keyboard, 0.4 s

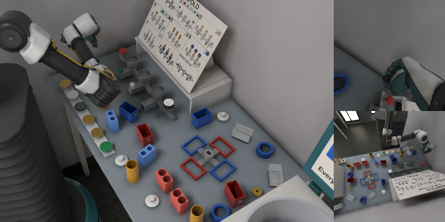R -311 1044 1338, 25 95 19, -44 -7 90, 14, tips 15 32 124, 23 62 125, 6 60 125, -10 43 56, -22 41 51. Base. Camera 1186, 0 74 67, 100 0 0

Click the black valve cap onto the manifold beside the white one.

> a1 f1 w1 x14 B -15 -10 -5.2
